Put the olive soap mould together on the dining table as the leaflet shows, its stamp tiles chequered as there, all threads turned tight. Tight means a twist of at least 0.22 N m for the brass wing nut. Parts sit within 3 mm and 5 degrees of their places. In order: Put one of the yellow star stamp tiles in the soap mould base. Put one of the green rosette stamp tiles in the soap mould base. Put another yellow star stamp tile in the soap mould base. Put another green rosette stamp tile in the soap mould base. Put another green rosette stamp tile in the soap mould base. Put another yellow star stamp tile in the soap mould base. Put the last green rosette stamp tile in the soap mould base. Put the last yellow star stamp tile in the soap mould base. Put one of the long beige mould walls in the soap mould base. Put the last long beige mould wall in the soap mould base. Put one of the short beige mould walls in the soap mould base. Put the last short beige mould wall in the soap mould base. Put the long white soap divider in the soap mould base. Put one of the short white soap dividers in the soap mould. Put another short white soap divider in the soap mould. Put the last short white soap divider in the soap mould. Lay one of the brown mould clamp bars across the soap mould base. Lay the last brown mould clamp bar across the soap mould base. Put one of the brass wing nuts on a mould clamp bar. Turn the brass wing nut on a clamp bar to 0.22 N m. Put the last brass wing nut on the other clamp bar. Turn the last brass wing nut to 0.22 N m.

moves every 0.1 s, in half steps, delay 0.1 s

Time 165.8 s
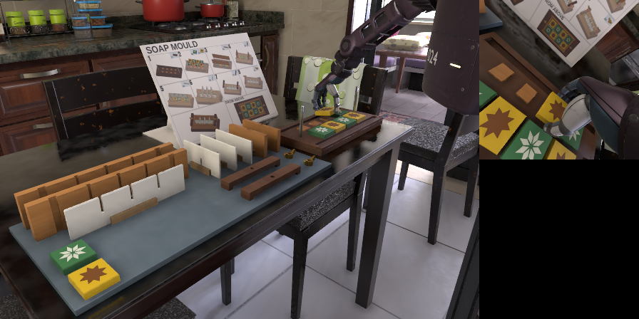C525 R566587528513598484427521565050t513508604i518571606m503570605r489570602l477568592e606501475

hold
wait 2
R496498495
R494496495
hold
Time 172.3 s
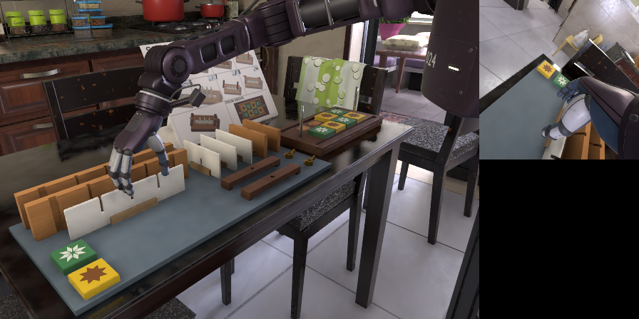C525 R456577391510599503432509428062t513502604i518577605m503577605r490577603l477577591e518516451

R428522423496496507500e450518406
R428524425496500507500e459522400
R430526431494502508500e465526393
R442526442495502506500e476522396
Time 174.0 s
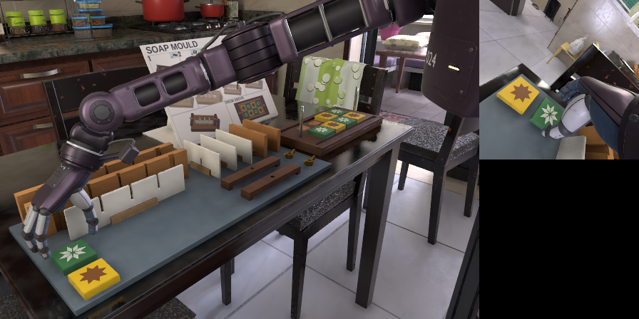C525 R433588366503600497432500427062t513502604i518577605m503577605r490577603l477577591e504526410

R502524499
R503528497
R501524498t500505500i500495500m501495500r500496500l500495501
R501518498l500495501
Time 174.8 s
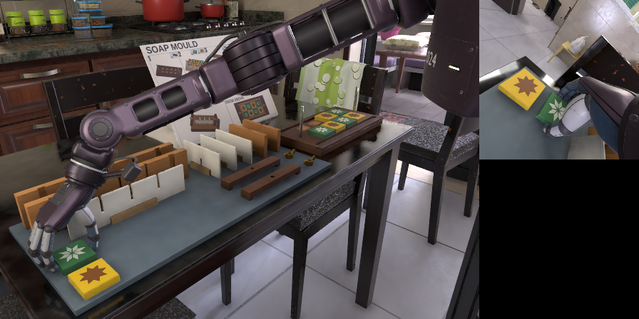C525 R433596366503600497432500427052t513507604i518571605m504571605r490571603l478568593e505528402

Rt500502500i500499500m500500501r500495500l499499498
Rt500508500i500497500
Rt500511500i500495500m500499500r500500499
Rr500499499
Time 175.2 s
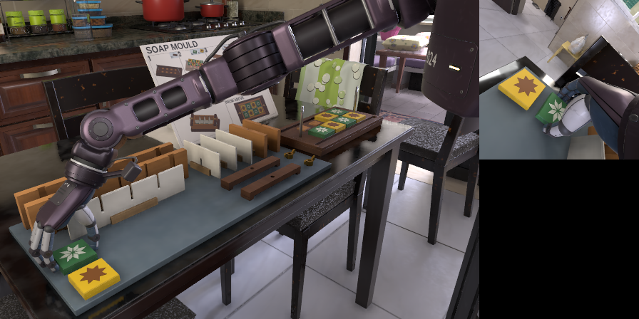C525 R433595366503600497432500426051t513507605i518570605m504570605r490569603l477566592e505528402

Rm500498500r500499500
R502494499m500498500r500499500
R502484499
R506462505
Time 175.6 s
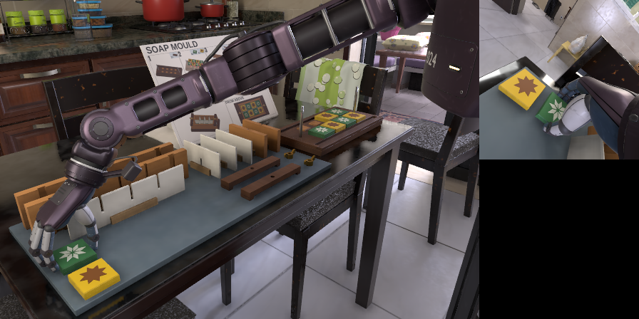C525 R433595366503600497432500427050t513508605i518570606m504570605r489570602l477567592e505529403

R515438515502500499500
R530426533503504497500e501460606
R548426551506506492500e509448612
R561436566506510492500
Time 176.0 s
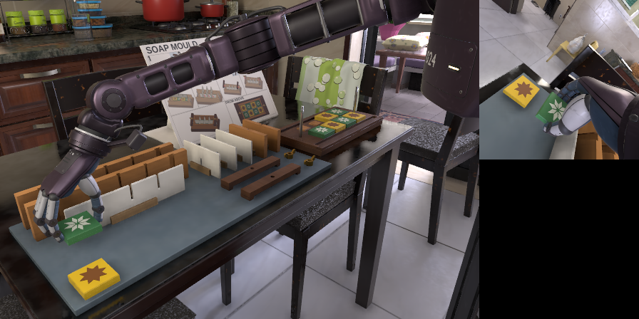C525 R437582372504600499431502428050t513508605i518570606m504570605r489570602l477567592e505523419

R563446575506512492500
R565456581506514492500
R566464585505516490500
R565472587505518490500
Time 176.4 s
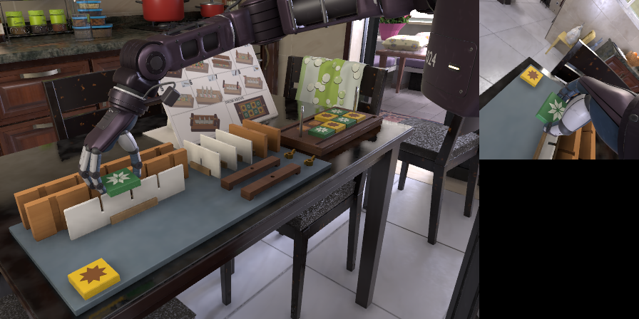C525 R452571391510599504424510436050t513508605i518570606m504570605r489570602l477567592e514513447

R563476590504520493500e563472580
R561480591503522495500e564474571
R563484594503524495500e574478568
R563488594503526495500
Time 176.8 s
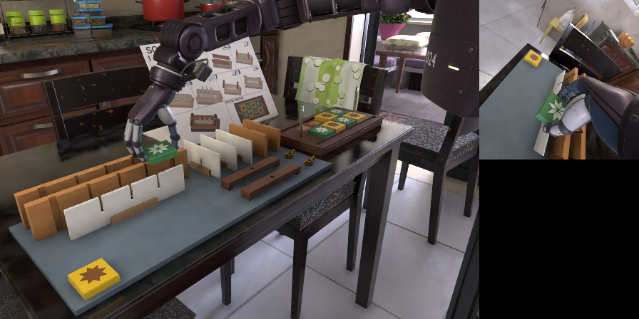C525 R463567408514599504416514448050t513508605i518570606m504570605r489570602l477567592e525509460

R563492594503528495500
R560494593501528498500
R561496597501528498500t499508499
R561498595501528498500
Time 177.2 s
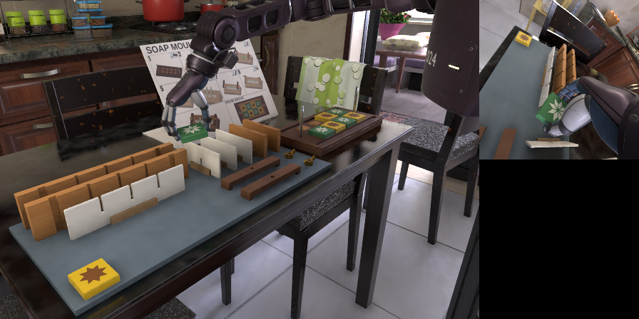C525 R476566429516599502407516466050t513508605i518570606m504570605r489570602l477567592e542506472

R560498593499528498500
R560500593499528498500
R563502594502530499500
R563504594502530499500
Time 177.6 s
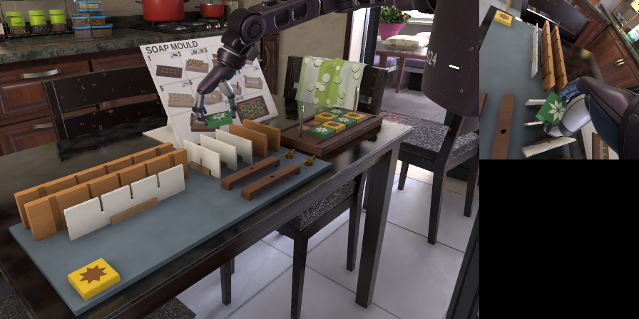C525 R490566453517599498402517490050t513508604i518570606m504570605r489570602l477567592e566501480

R562504592500530500500
R564506592499532498500
R565506589501530498500
R567506587502530499500e563484496
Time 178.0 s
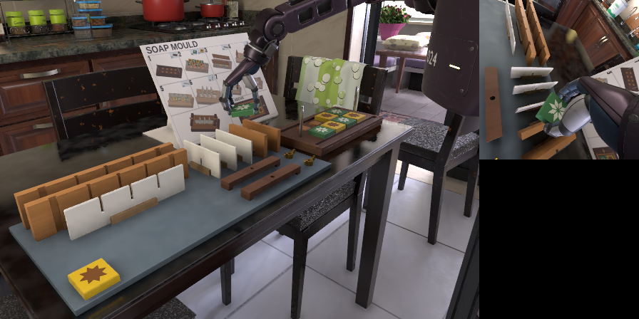C525 R502567470517598494402517509050t513508604i518570606m504570605r489570602l477567592e578497481

R569508586502532499500e562488492
R572508585502532499500
R576508582502530499500
R578510577499528498500
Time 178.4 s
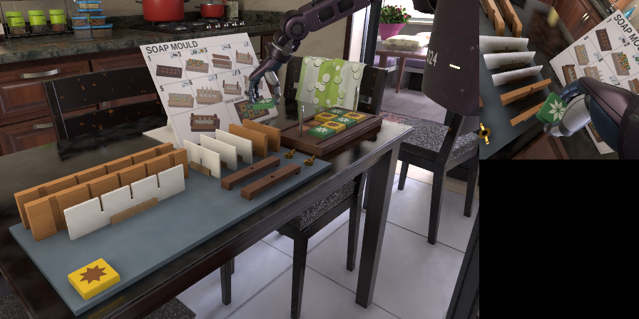C525 R517569490515598491407517532050t513508604i518570606m504570605r489570602l477567592e591493479

R582512574499528498500
R585514571501530498500
R587516564501528498500e534498488
R589522558499526498500
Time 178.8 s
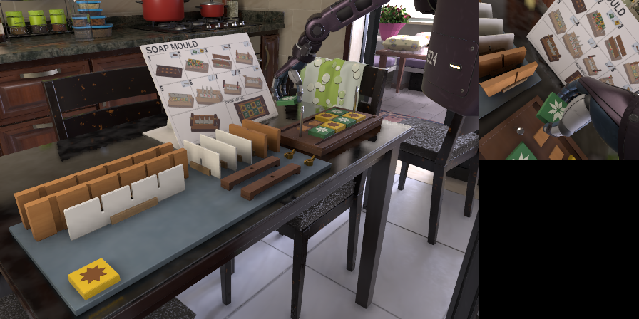C525 R535572506514598488416518551050t512508604i518570606m504570605r489570602l477567592e600490477

R590532553499526498500
R576542540501520498500
R551550525501512498500
R526548511500508500500
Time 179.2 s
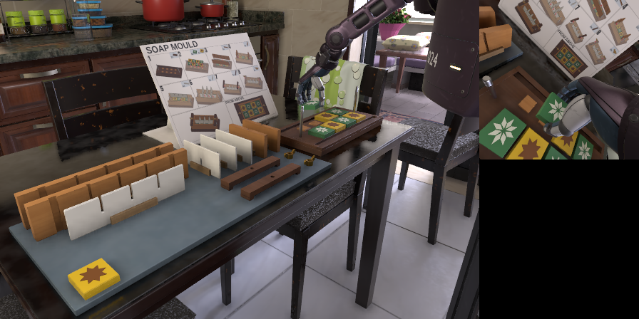C525 R553580516513598485426519564050t512508604i518570606m504570605r489570602l477567592e605491475

R509534504
R501520498
R497510497
R497504497
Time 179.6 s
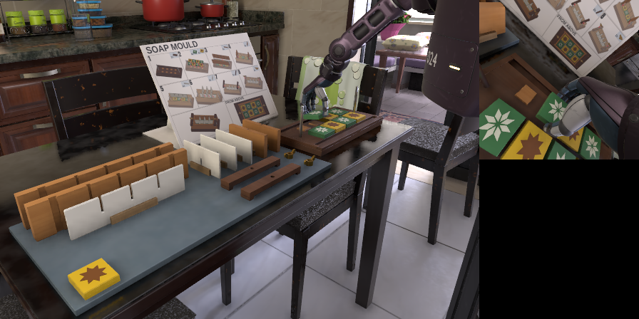C525 R555587518512598485427519566050t512508604i518570606m504570605r489570602l477567592e603494476

Rt501509500m500497499
hold
hold
R497500497498500499500t501517498i499491499m500495499r501498500
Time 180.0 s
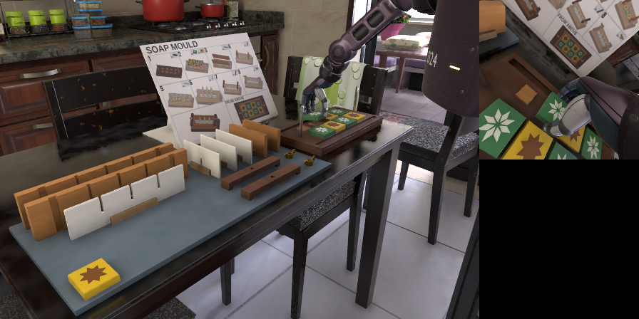C525 R555587518512598485427519566050t513508605i518570606m503570605r489570602l477567592e603494476

R497504497495500497500t501528495i499485498m500492499r501496500
R498508499495500497500t502534492i499482497m500491498
R498510499498502499500t502534491i500480497m500489498r500495500l500499500
R498510499499502498500t502534491l500498500
